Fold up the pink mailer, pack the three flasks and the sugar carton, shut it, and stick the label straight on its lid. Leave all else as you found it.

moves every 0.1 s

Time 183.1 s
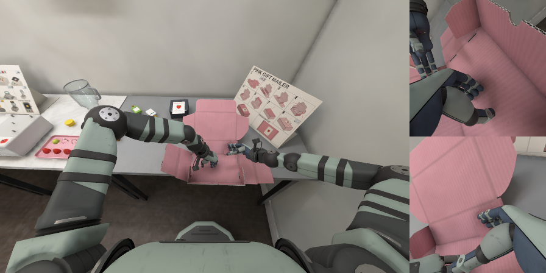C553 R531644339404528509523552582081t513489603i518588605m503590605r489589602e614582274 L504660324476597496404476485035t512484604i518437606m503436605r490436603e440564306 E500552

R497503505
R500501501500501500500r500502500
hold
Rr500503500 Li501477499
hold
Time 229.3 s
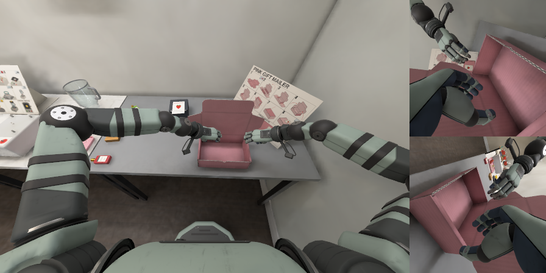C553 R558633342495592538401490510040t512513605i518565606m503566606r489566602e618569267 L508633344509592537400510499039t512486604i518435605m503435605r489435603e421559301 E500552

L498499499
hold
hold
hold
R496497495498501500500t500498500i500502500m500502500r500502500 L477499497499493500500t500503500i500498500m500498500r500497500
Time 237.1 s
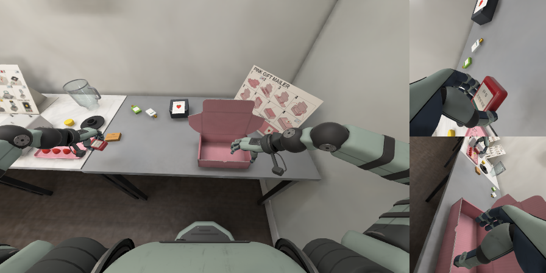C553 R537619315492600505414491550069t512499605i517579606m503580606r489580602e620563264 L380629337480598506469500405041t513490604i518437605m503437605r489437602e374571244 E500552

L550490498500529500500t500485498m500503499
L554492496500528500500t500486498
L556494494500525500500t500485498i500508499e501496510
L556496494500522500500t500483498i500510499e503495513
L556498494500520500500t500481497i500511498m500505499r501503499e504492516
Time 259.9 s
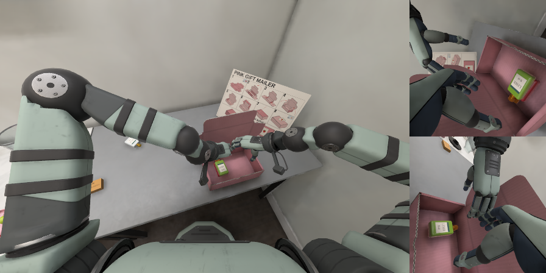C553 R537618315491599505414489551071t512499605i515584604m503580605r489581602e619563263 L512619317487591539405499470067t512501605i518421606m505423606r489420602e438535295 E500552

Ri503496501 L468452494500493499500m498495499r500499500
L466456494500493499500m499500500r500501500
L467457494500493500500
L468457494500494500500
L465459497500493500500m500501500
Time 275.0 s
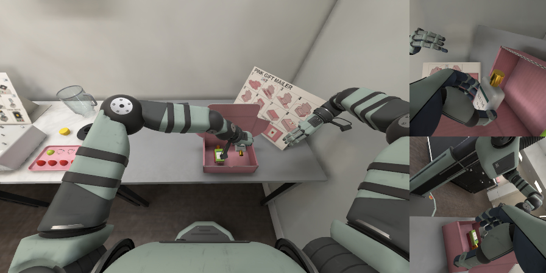C553 R592615331469595503422476442069t512499605i518580605m503580605r489581602e599548283 L541629336501591541400500502041t513488605i518435605m503434605r490437602e454555304 E500552

L498502499
L499518499
L500535499e505528506
L499544499
L499544499
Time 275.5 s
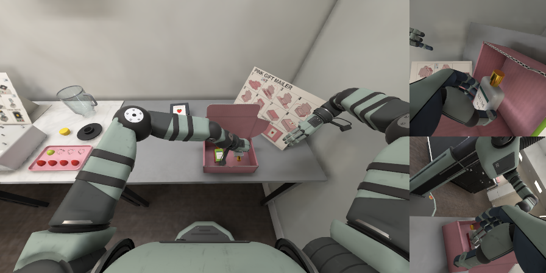C553 R592615331469595502422476442069t512499605i518580605m503580605r489581602e599549283 L541645336501591541400500501041t513488605i518435605m503434605r490437602e455564305 E500552

L499541499
L499535498
L499526498
L499516499t499485498i499508499m501505499r499502500
L499507499t500495500i500503500m500502500r500501500
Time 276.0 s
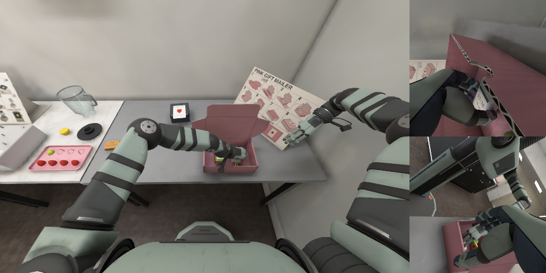C553 R592615331469595503422476442069t512499605i518580605m503580605r489581602e599548283 L541659335501591541400500502041t513488605i518435605m504434605r490437602e458574306 E500552

Lt500501500i500499500m500499500r500499500
L498500499
Li500499500m500499500r500498500
Lt500501500i500499500m500499500r500498500
Lt500503500i500497500m500497500r501495500
Lt500507500i500493500m500493500r501490500
Li500493500m500493500r500487500
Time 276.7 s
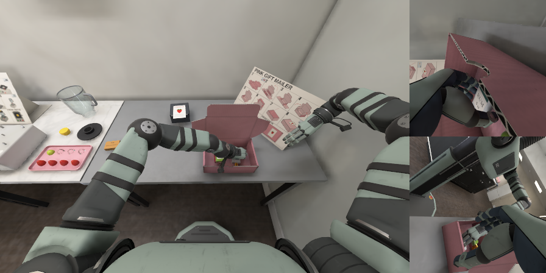C553 R592615331469595503422476442069t512499605i518580605m503580605r489581602e599549284 L541659336501591541400500501050t513493605i518430605m503429606r490432602e458575306 E500552

Lt499504500m500496500r500491500
Lr499497500
hold
hold
Lt500499500r500501500
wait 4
L498499499
hold
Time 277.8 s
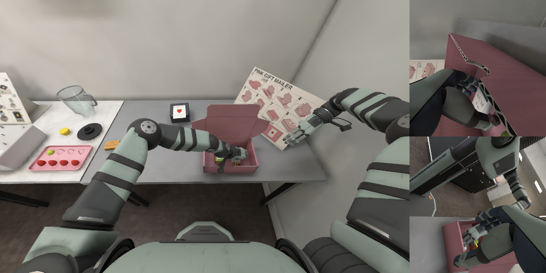C553 R592615331469595503422476442069t512499605i518580605m503580605r489581602e599548283 L541659336501591541400500502058t513496605i518425605m503425606r489425602e458575306 E500552

hold
hold
L499477499e496487500
L499454499e493473500
L499441499e492464498
L496445497500499500500t500502500i500498500m500498500r500498500e492465496
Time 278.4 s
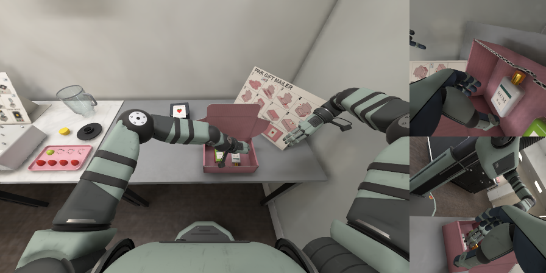C553 R592615331469595502422476442069t512499605i518580605m503580605r489581602e599548283 L541647336501591541400500502058t513496605i518425605m503425606r490425602e455565305 E500552

L484451498500496500500t500506500i500494500m500494500r500495500e483466495
L470461499500493500500t500507500i500493500m500493500r500493500e474472495
L457473500500490500500r500495500e465480495
L449485499500488500500e461486494
L446489499500486500500e460489492
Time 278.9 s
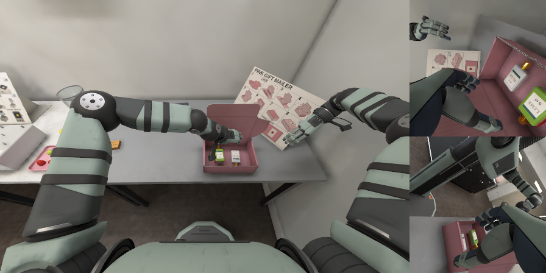C553 R592615331469595502422476442069t512499605i518580605m503580605r489581602e599548284 L527627336496591541401500490072t513503605i518418605m503419606r489418602e439551303 E500552

L446490499500486500500e460489489
L446490499500487500500e461491487
L445490500500487501500e461493485
L445492501499486501500
L446493502499486500500
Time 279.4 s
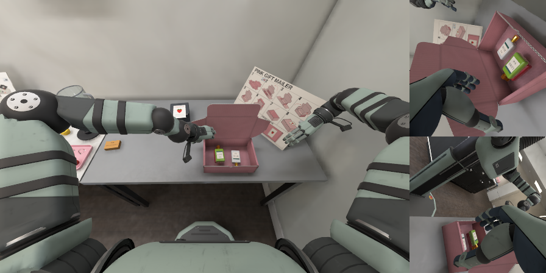C553 R593615331469595503422476442069t512499605i518580605m503580605r489581602e599549284 L495621336485591538407500463073t513503605i518418605m503418606r489418602e418546295 E500552

L446493503500485500500
L445494503500485500500
L445495504500485500500e467504478
L444496505500485500500e468507477
L445497506500484500500e472507478
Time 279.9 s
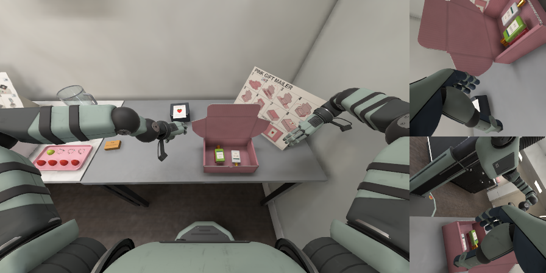C553 R593615331469595503422476442069t512499605i518580605m503580605r489581602e600549284 L466619339476592532421500439073t513503605i518418605m503418606r489418602e400546283 E500552

L446498507500484501500e475508479
L445499507500484501500e478509479
L445501508500484500500
L447502508500484500500
L446503509500483500500
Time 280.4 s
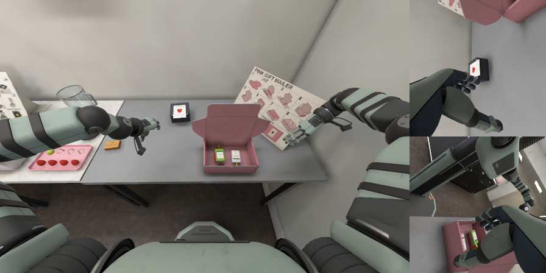C553 R593614331469595503422476442069t512499605i518580605m503580605r489581602e600549284 L438619343467592524442500419073t513503605i518418605m503418606r489418602e388551271 E500552

L446505510500483500500
L446505510500483501500
L446507511500483501500
L447509511500483500500
L448511511500482500500e497510500
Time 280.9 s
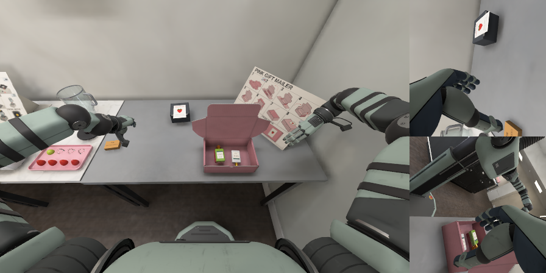C553 R593614331469595503422476442069t512499605i518580605m503580605r489581602e600549284 L409622349462592512469500405073t513503605i518418605m503418606r489418602e383555266 E500552

L447512512501482500500e499510504
L448514513500482500500e502508508
L450516513500482501500
L452517513500482501500
L454518512501483500500
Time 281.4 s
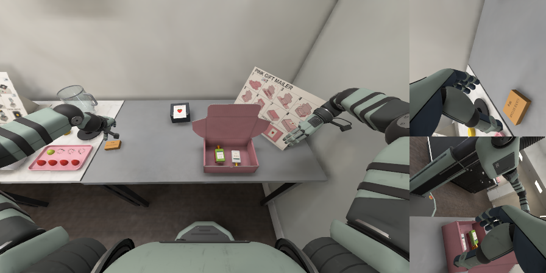C553 R593615331469595503422476442069t512499605i518580605m503580605r489581602e600549284 L382631356459591498503499400073t513503605i518418605m503418606r489418602e385560270 E500552

L471511507501489500500
L489504501
hold
hold
hold
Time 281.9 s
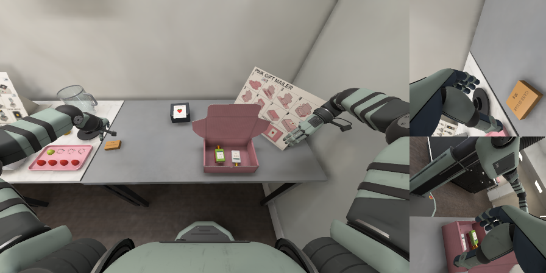C553 R593615331469595503422476442069t512499605i518580605m503580605r489581602e600549284 L374634358460591495512500401073t513503605i518418605m503418606r489418602e386561273 E500552

hold
L501499500
L502499500
hold
hold
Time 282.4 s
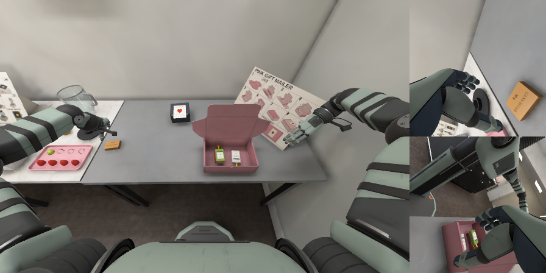C553 R593615331469595502422476442069t512499605i518580605m503580605r489581602e600549284 L375634358460591495512500401073t513503605i518418605m503418606r489418602e386561273 E500552

hold
L495520498
L491541497
L492552497
L496549499t500499500i499502500m500501500r500501500
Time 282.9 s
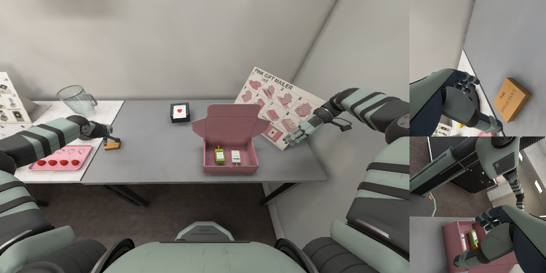C553 R593615331469595503422476442069t512499605i518580605m503580605r489581602e600549284 L372648358460591495512500401073t513503605i518418605m503418606r489418602e387566276 E500552

L498538499t500497500m500500499r500503500e506521511
L500524499t500485501i499508501m500504500e504517507
L500511498t500498500i500501500m500502500e503509503
Lt500491500i500505500m500504500
Lt500506499i500498499m500500499
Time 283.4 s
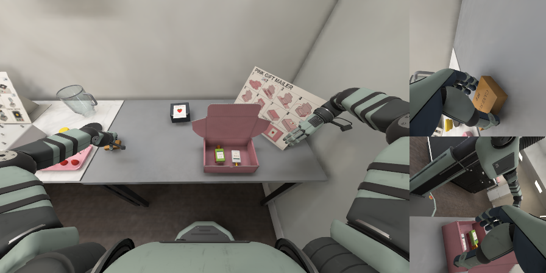C553 R593614331469595503422476442069t512499605i518580605m503580605r489581602e600548283 L372660358460591495512500401061t513496605i517423606m503421605r489421602e389573278 E500552

Lt500503500m500501500r500502500
L500499499t500500499i500501499m500504500r500505500
Lt500494499i500506500m500508500r500508500
Lt500490499i500510500m500510500r500510500
Lt500496500i500506500m500505500r500505500
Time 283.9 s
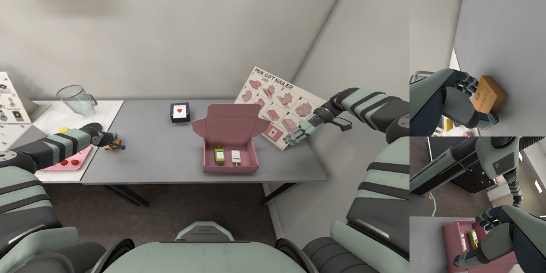C553 R593614331469595503422476442069t512499605i518580605m503580605r489581602e600548283 L372660358460591495512500401055t513494604i517426605m503427605r490427602e388573278 E500552

Lt500495500i500505500m500505500r500505500
Lt500493500i500504500m500502500r500505500
Lt501476496i500512499m500506499
Lt503463490i500520497m500510498
Lt504460486i500523495m500512497
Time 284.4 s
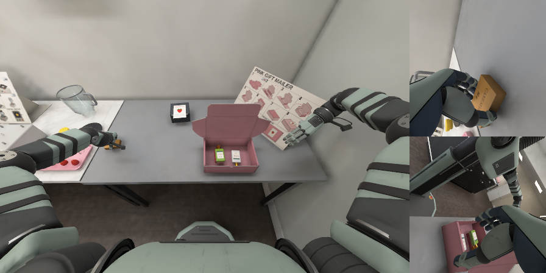C553 R593614331469595503422476442069t512499605i518580605m503580605r489581602e600548284 L372660358460591495512500401045t513488604i517431605m503431605r489435602e388573278 E500552

Lt503463487m500513497r500502500
Lt503467490i500522496r500504500
L500500499t502473493i500518497m500510498
Lt501479496i499514499m500508499
Lt500484497i499511499m500506499r500503499
Lt500489498i500508499m500505499r500502499
Lt500491499i500507499m500504499
Lt500490499i500508499m500505499
Lt500484498i500510499m500506499
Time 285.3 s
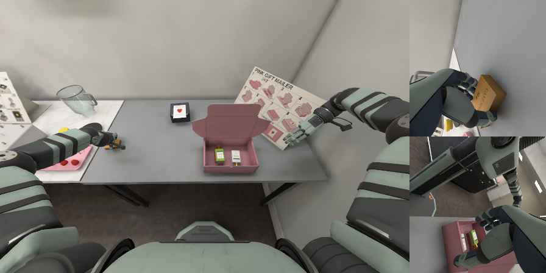C553 R593614331469595502422476442069t512499605i518580605m503580605r489581602e600548284 L372660358460591495512500401046t513490604i517431605m503431605r489436602e388573278 E500552

L500496499t501475495i500514498m500508499r501502500
L500476499t502472494i500516498m500509499
L500454499
L501443498t501474494i500515498r500503500
L505444498500501500500t501476495i500514498m501508498
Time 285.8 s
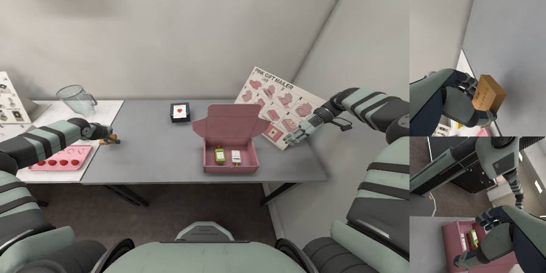C553 R593614331469595502422476442069t512499605i518580605m503580605r489581602e600548283 L372644358460591495512500401045t513489604i518432605m503432605r490436602e386565274 E500552

L518452497500505500500t501478495i499513498m501507498
L533461497500510500500t501480496i499512498
L545474495499514500500t501481497i500511499m500506499e499491495
L552482495500516500500t501482497i500510499r500502500
L555485494500516500500
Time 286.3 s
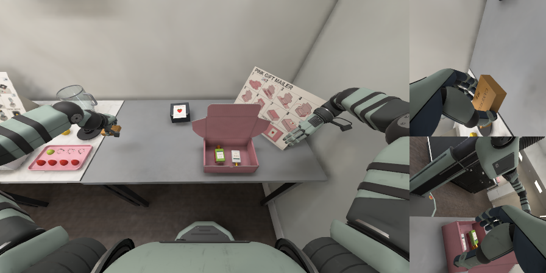C553 R593614331469595502422476442069t512499605i518580605m503580605r489581602e600549284 L390627356460591503493500400045t513489604i517432605m504432605r490436602e384558269 E500552

L554486494500516500500t500483497
L555487493500516500500t500482497
L555488490500515500500
L554489488500515500500t500480497i500512499r500503499e508493509
L553491487500515500500m500507499
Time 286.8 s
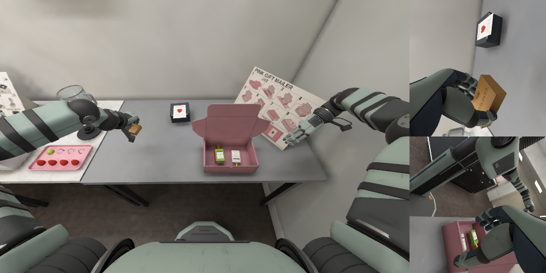C553 R593614331469595502422476442069t512499605i518580605m503580605r489581602e600548284 L418620352462591515465500406045t513489604i517432605m503432605r490436602e387553272 E500552

L554492486500514500500t500479497
L554493486500514500500t500478496r500502500
L554493485500514500500
L553494485500514499500
L553495485500514499500e521492518
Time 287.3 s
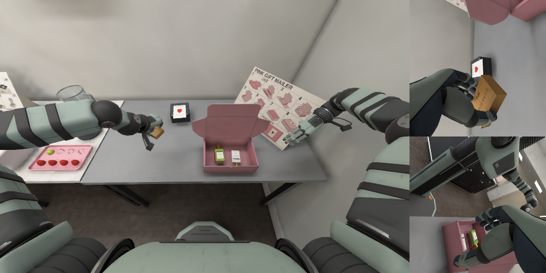C553 R593615331469595502422476442069t512499605i518580605m503580605r489581602e600549284 L447617345467591524442500419045t512489605i517432605m503432606r489436602e396546279 E500552

L554496485500514500500e525492520
L554498485500514500500e528492520
L553499485500514500500e529493519
L553499486500514500500e531494519
L554500487500515500500e532496519
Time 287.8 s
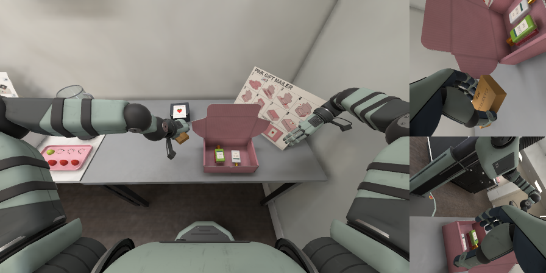C553 R593614331469595502422476442069t512499605i518580605m503580605r489581602e600548284 L476616338474591532423500436045t512489604i517432605m503432606r489436602e411542289 E500552

L553502488500515499500t501479496e533499518
L553503488500515499500e534502517
L553504490500515500500e535505516
L553506491500516500500
L553507493500516500500
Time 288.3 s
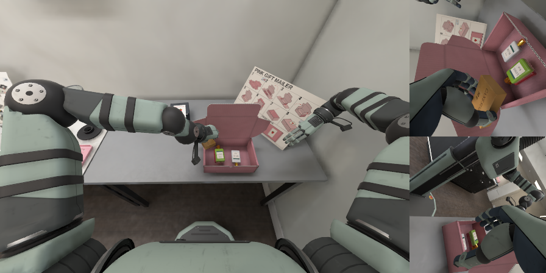C553 R593614331469595503422476442069t512499605i518580605m503580605r489581602e599548284 L506618333483591538408500460045t512489604i517432605m503432606r489436603e429542297 E500552

L552510496500517499500
L552512499500517499500
L550514502500517500500e535522512
L550518506500518500500
L546519509500518499500
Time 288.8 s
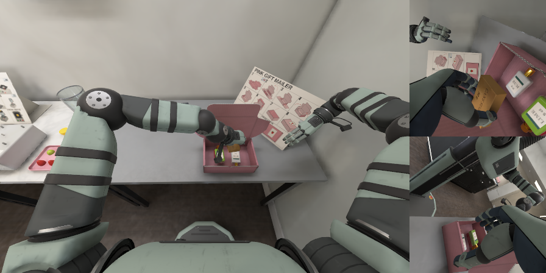C553 R592615331469595503422476442069t512499605i518580605m503580605r489581602e599548284 L534626334496591540400499491045t512489604i517432605m503432606r489436603e449551303 E500552

L527512507500512499500
L508503502
hold
hold
hold
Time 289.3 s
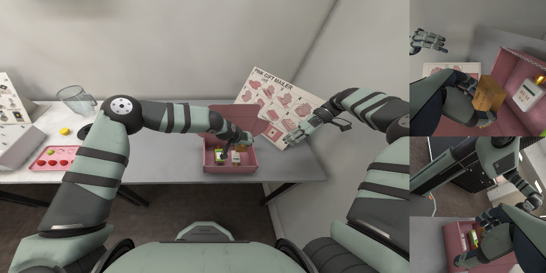C553 R592615331469595503422476442069t512499605i518580605m503580605r489581602e599548283 L541629335501591540400500501045t512489604i517432605m503432606r489436603e454555304 E500552

hold
hold
L498499499
hold
L498499499
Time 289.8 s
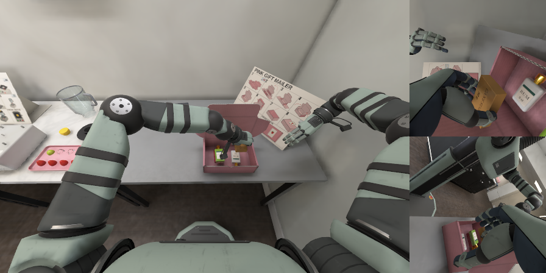C553 R592615331469595502422476442069t512499605i518580605m503580605r489581602e599548283 L541629335501592540400500501045t512489604i517432605m503432606r489436603e454555304 E500552

hold
hold
L499521499
L499542499
L499552499t502480496e508538506
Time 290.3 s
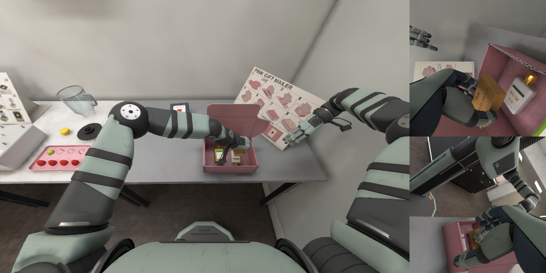C553 R592615331469595503422476442069t512499605i518580605m503580605r489581602e599548284 L541641336500592540400500501045t512489604i517432605m503432606r489436603e455560305 E500552

L499546500
L498535499
L499520498t500485498i499509499m500505499
L499509498t500495500i500503500m500502500r500501500
Lt499500500i500499500m500499500r500499500
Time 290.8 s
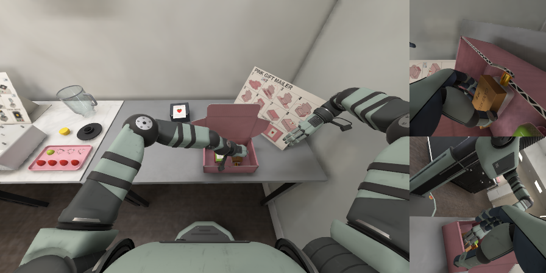C553 R592614331469595503422476442069t512499605i518580605m503580605r489581602e599548283 L541654336501591541400500501046t513490605i517431606m503432606r489437602e457571306 E500552

Lt500501500
Li500499500m500499500r500498500
Lt500501500i500499500m500499500r500498500
Lt500503500i500497500m500497500r500495500
Lt500507500i500493500m500494500r500490500
Lm500494500r500486500
Li500496500r500491500
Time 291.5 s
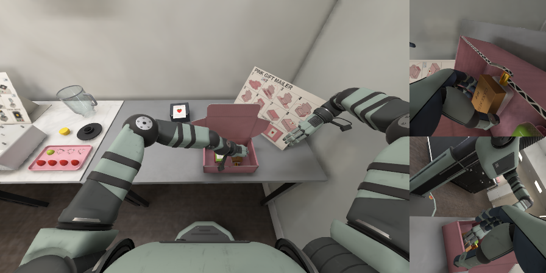C553 R592615331469595502422476442069t512499605i518580605m503580605r489581602e599548283 L541654336501591540400500501057t513495605i517425606m503426606r489429603e457571306 E500552

Lr500496500
Lt499500500
Li500501500r500501500
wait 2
R495499502t500496500i500505500m500504500r500504500 L499478499
R490499505t500495500m500505501r500505500 L499457499
R488499506 L497447498e491468497
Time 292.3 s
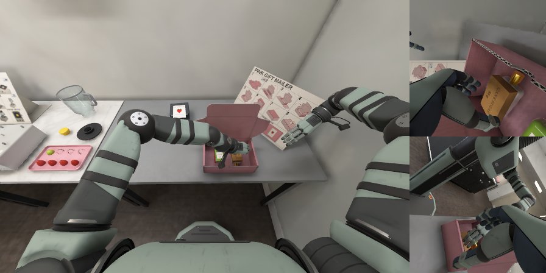C553 R591615332469595502422476442076t512495605i518584605m503583605r489584602e598549284 L541645336501591541400500501062t512498605i517424606m503424606r489423603e456565305 E500552

R488499506m500502500 L493450497500502500500t500502500i500498500m500498500r500498500
R488499507e498506505 L482456497498506499500t500506500i500494500m500494500r500494500
R488499507e499506504 L469463496496509498500t500509500i500491500m500491500r500491500
R489499507e498507504 L458472496495512497500
R488499507 L452477497494513497500
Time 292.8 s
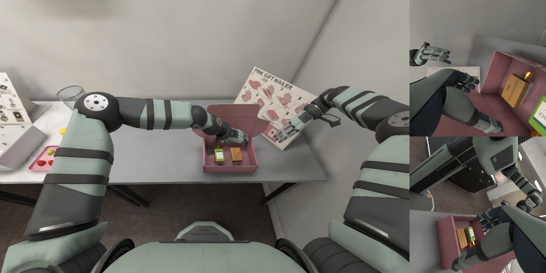C553 R586615336469595502422476442079t512494604i518585605m503585605r489585602e597551286 L532626334506593537401502511076t512505605i517416606m503417606r489416603e439552303 E500552

R488498507 L450480499494514497500
R489498506 L451482501494513497500
R490499506 L452483504494513497500
R490499506 L451484507494514497500e472502490
R489499507e496507506 L451486510494515497500
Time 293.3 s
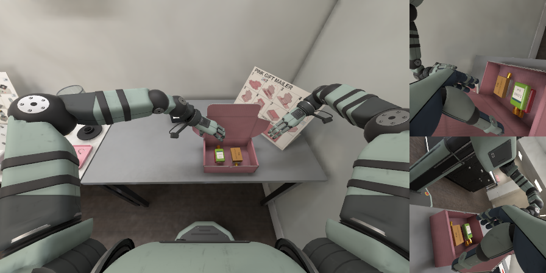C553 R580614341469595502422476442079t512494604i518585605m503585605r489585602e595552289 L505615336520595523408511537080t512507604i517415605m503414606r489414603e418550297 E500552

R488499507e497507505 L452490514493516496500
R489499506e495507506 L457499522491519496500
R490499506e494507506 L464507526491520496500
R494500504 L479506518494514497500
hold
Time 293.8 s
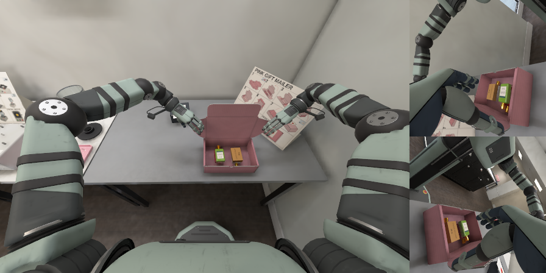C553 R576614345469595502422476442079t512494604i518585605m503585605r489585602e594555290 L486614345531595502424524560080t512507604i517415605m503414606r489414603e422553299 E500552

L499500498
hold
hold
hold
R498500507 L502500506
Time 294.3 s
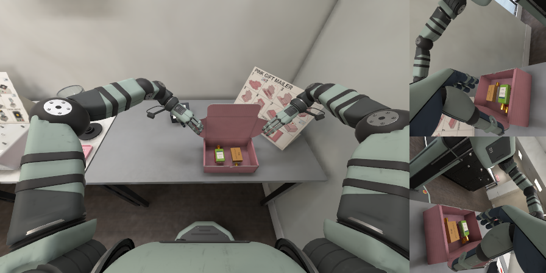C553 R576614345469595503422476442079t512494604i518585605m503585605r489585602e594555291 L486614346531595501424524561080t512507604i517415605m503414606r489414603e423554300 E500552

R496499513 L504500512500499500500
R495499516500499500500 L504500514
R495499516e482528516 L504500514
R496498516 L504499514500499500500
R494499512500501500500 L507499512
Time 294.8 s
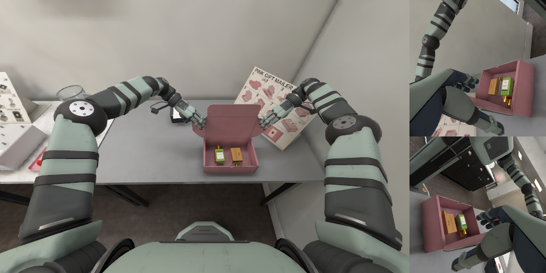C553 R574614354469595502423476441079t512494604i518585605m503585605r489585602e586566298 L488615353531595501423524560080t512507604i517415605m503414606r489414603e431557303 E500552

R484500504500502500500 L514499506500497499500
R476499498500503501500 L521499500500496499500
R476497494501506502500 L521498495501493498500
R480498493501511502500 L518498493501490497500
R486497492500515503500 L510498493500486496500
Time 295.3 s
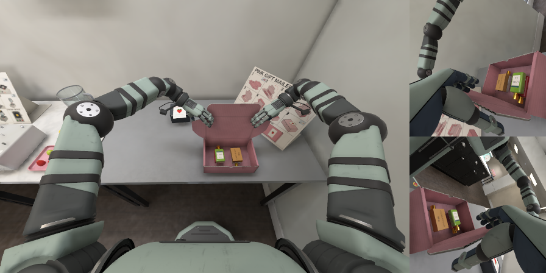C553 R564614355467594505418474449079t512494604i518585605m503585605r489585602e588560295 L498614354533594505418526552080t512507604i517415605m503414606r489414603e432559303 E500552

R492497491500517504500 L504498493500483496500
R496498491500518504500 L500498492500481495500
R497497491501518504500t501500500 L500498490501481495500t501497501i500499500
R496497491501519505500 L502498490501482495500t501493502i500502501m500501500e472514490
R495497490500519505500 L503497491500482495500t502488503i500504501m500502500
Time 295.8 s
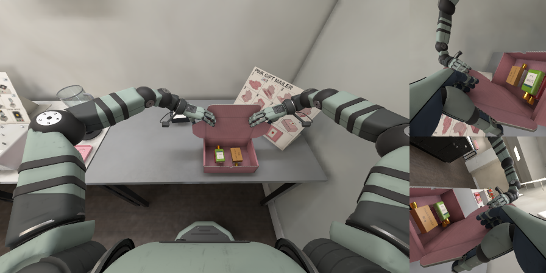C553 R562613352464592516409469474080t511492604i518585605m503585605r491585602e605558282 L499614351536592516409532526080t511507604i517414605m503414606r490414602e414562298 E500552

R494497491500519505500t502502501 L505498491500481495500t502486503i500505502m500503500
R492497491500519505500t503502501r498501500 L507497491501481495500r499505500
R490497491500519505500r498502500 L509497491500481495500t501493501
R488497491500519505500t503503501 L511497492500482494500t501497500i500499500
R484498492501518505500t503503501r498503500 L515498493501483495500t501500500m500499500
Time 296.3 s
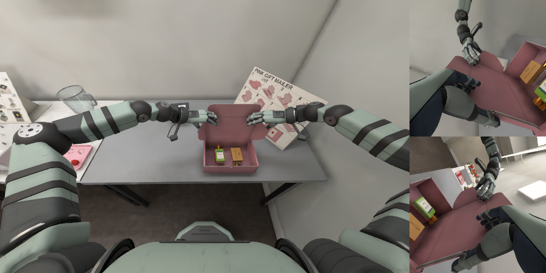C553 R558612348464588529409460509080t512493604i518585605m503585605r491584603e617564267 L504612347537588529409541492065t511497606i517421607m503417606r490419603e405567294 E500552

R479498493501517504500 L521498493501483496500t501501500i500497499
R475499495500511502500r497503499 L525498494500489497500t502501500i500497499
R472499498500504501500t503502501 L528499497500497499500t503501500i500497499e521504513
R477500500500499500500t504502501 L522500500500502500500t503499500
R486500500 L512501500t503497501i500497499
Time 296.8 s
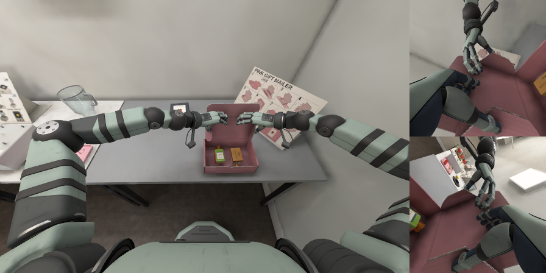C553 R546612347465587535413456523081t512492604i518585605m503585605r488586602e618565266 L515612346535587535413544478073t510504605i517420607m503416606r489419603e412568298 E500552

R495500500500499500500 Lt503503500i500495499m500498500r500495500
Rt500504501i499498500m500499500r501497500 Lt504504499
Rt499507502i499496501m500498500r501493500
Lt503501500
Rt499501500i500502500m500501500r501502500
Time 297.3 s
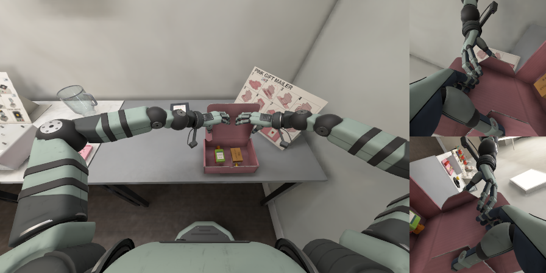C553 R545612347465587535413456522076t513494605i517582606m503584605r489581602e618565267 L516612346535587534413544479081t513510603i517416606m503415606r489414603e413568298 E500552

Rt500499500 Lt502498501
Lt502496501
hold
R511499499500497499500 L488500499500503501500t501495502
R529500499500493498500 L469500499500507502500
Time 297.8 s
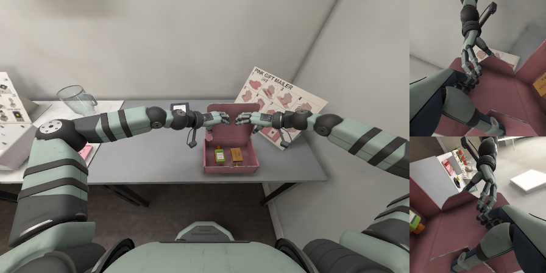C553 R545612347465587535413456521081t513491604i517585606m503585605r490586602e618565266 L516612346536587534412544480081t514509604i517416606m503415606r489414603e412568298 E500552

R536495500500487497500t499502501 L461494501500513503500t500496501
R530485502500482496500i500501499r500499500 L466486502500518504500i500498499r500499500
R522473503497487498500t500505500i500499500m500496500r500495500 L475474503497513501500t498498500i500501499m500503499r500503500
R518466503492498503500t500507500i500496500m500493500r500492500 L480466503492501496500t499495500i500504500m500506500r500506500
R517471502486508508500t500509500i500492500m500490500r500490500 L482471501486492492500t499493499i500506499m500509499r500510500
